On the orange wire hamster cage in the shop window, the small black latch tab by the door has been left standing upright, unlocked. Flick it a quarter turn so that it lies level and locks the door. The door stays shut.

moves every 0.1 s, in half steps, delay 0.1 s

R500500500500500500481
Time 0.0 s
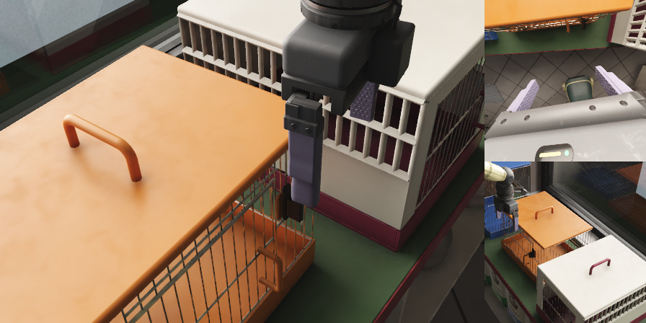C541 R513576339499600500549500587110e578483311

R502506501502500504500
R504518505504498509470
R507530508506498517500
R507540511511498525481
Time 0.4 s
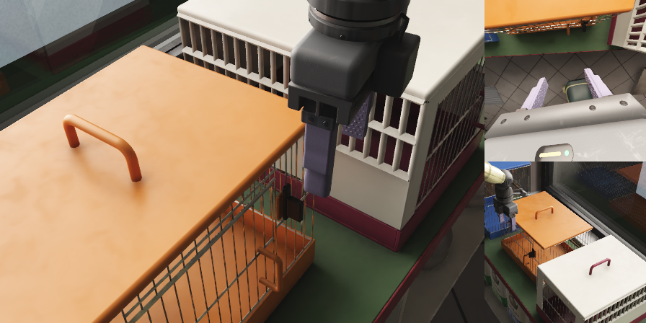C541 R514580340492600503548501587072e579482311

R509546512513498529500
R509548512514500531483
R505548515515500534500
R505548515515500534500
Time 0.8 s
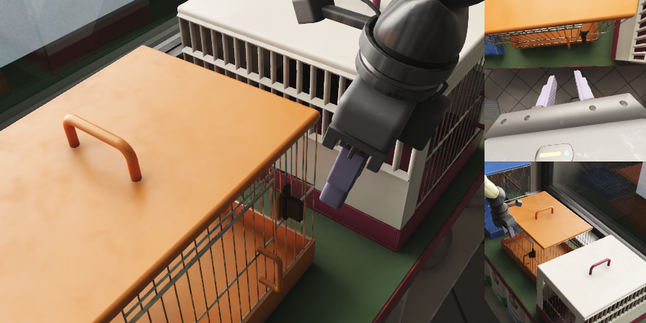C541 R515591343469594513547503588036e582479312

R505546515516502532500
R504542516516502532500
R503540515516502532500
R503540515516504532500
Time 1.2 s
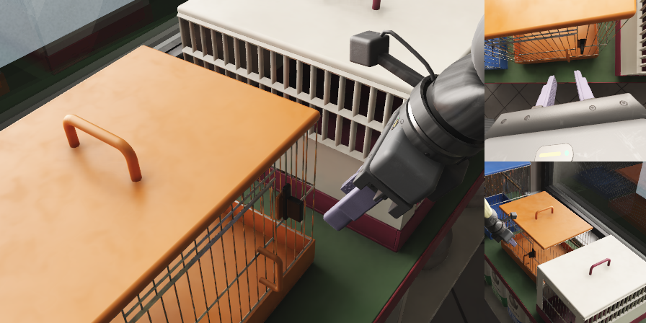C541 R516601346448582524548504588036e580484316

R503538515518504533500
R500534516519504532500
R500530516519506532500
R500528516519506532500
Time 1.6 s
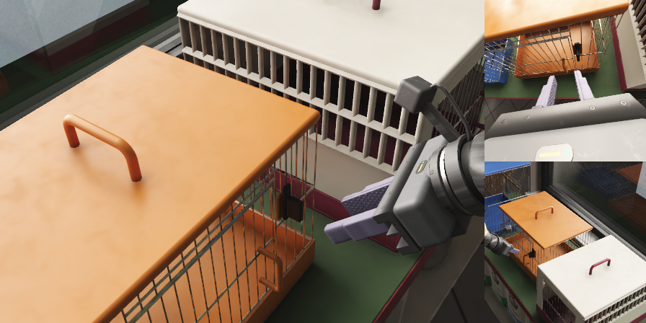C541 R517609350432563536550504587036e573496320

R500526516520506530500
R500526516520506530500
R498522515520506530500
R497520517521506531500
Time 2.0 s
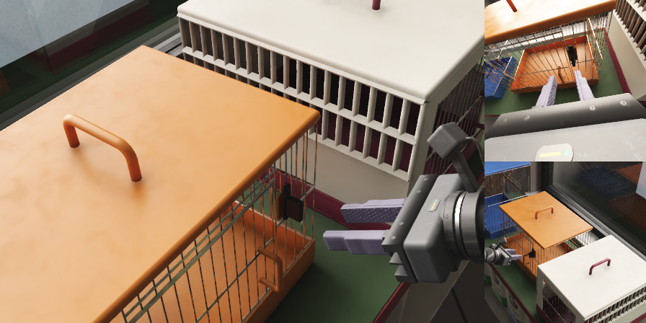C541 R517615353422541547553504585036e567513323

R495516516522508529500
R496516514522508529500
R497512512522506526500
R498510511519506523500
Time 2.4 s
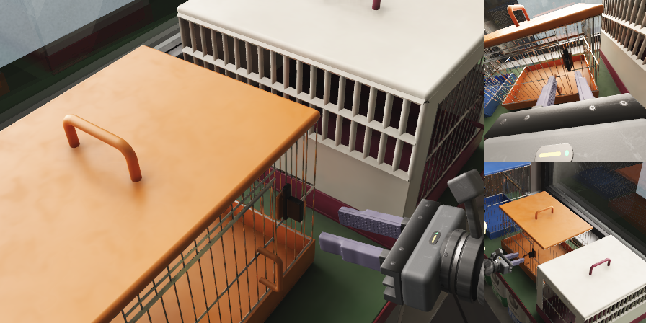C541 R516618356419518556557502582036e564528324

R498508508517506519500
R499504506513506514500
R499502502507504508500
R500500500
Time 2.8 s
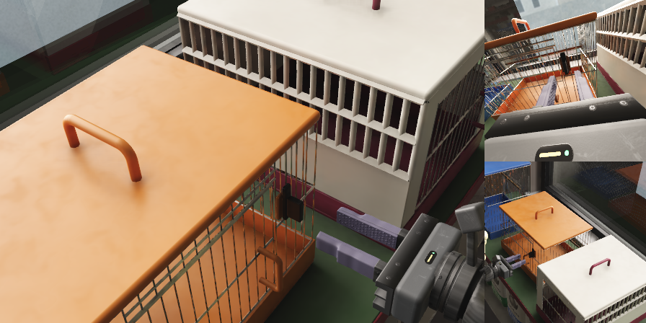C541 R516620358420500561561500580036e562542324

hold
hold
R498500503500500500494
R487500511
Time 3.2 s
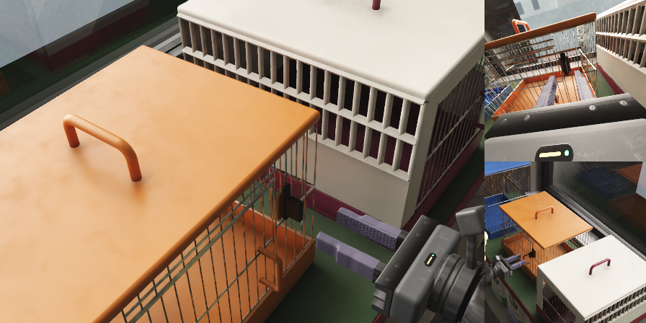C541 R515620358420500561561500580030e562542324

R475498520500498500495
R467498525
R466498527500500500496
R472498521
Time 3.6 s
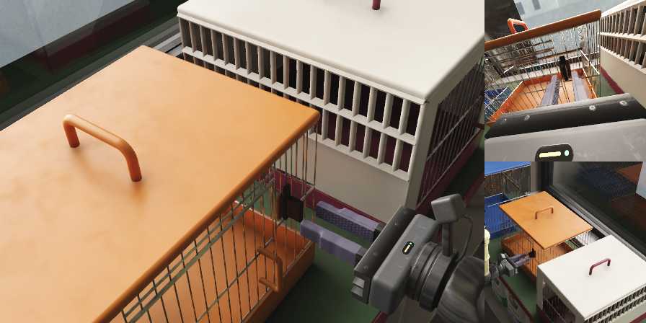C541 R509619363420500560560500580021e563542324

R480498514
R491500508
hold
R500500500
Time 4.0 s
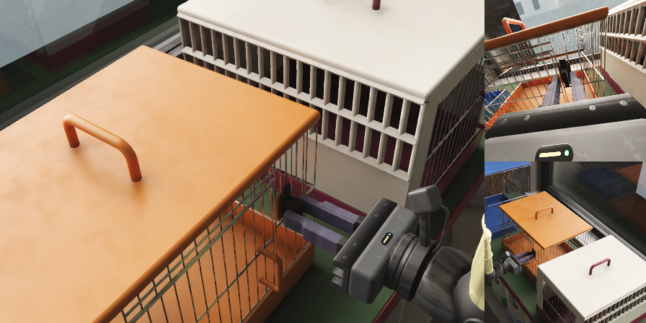C541 R506619365420500560560500580021e563543324

R502500501500500500480
hold
hold
hold
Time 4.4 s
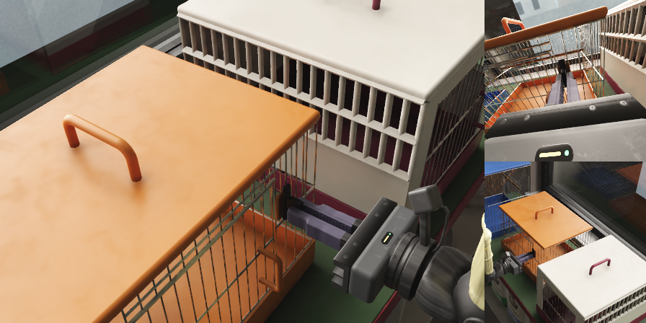C541 R506619366420500560560500580008e563543324

R500500500505500496500
R500500500525500480500
R500500500549500464500
R500498500569498450500
R500498500581498441500
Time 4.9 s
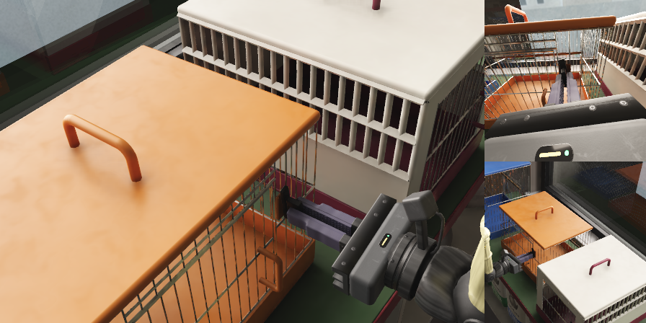C541 R506620366420500560557469576008e559543317

R498498499586498436500
R498498499585498438500
R498498499580498442500
R498498499572498447500
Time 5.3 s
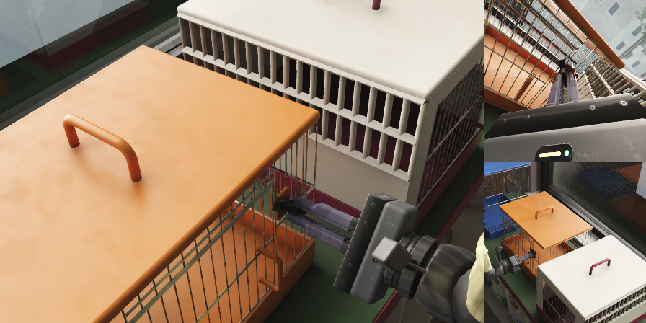C541 R506620366420500560527411536008e553547301

R498498499556498459500
R498498499540498470500
R498498499522498485500
R498498499507498495500
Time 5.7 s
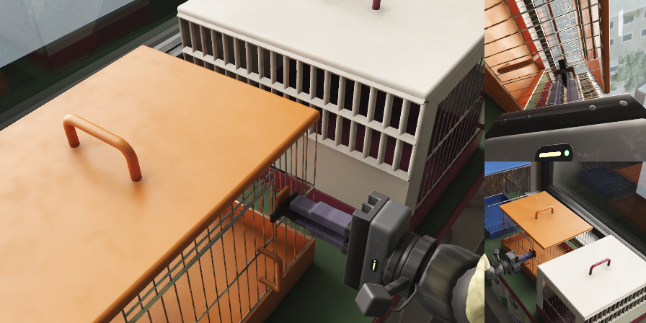C541 R506620366420500561500400500008e552551293

hold
hold
R498498499503498499516
hold
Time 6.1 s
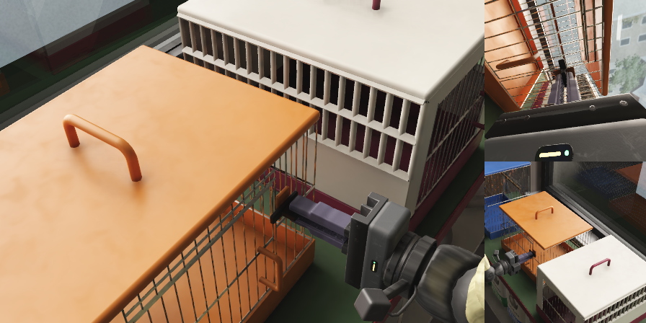C541 R506619366420499560501400499018e552551293

hold
hold
R507500495501500498521
R520500486
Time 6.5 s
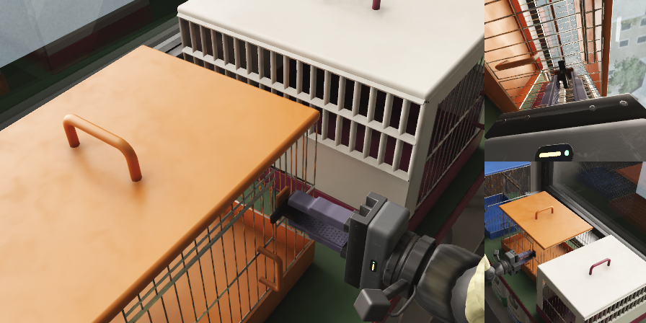C541 R506619365420499560500400498044e552551293

R537500473
R553500461
R554498459
R544498468
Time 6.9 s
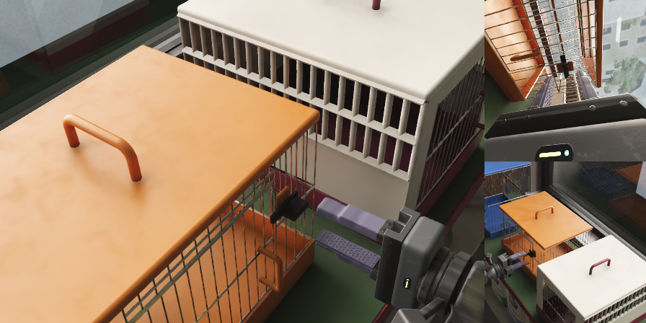C541 R516620358420500560499400499045e551551288

R527498481
R509500492
hold
hold
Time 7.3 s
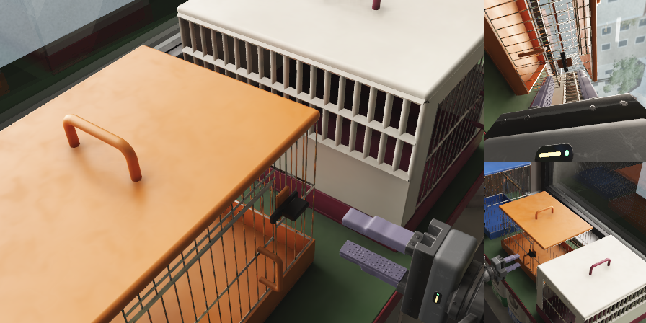C541 R520620355420500560499400499045e551551287

hold
R502498501
hold
hold
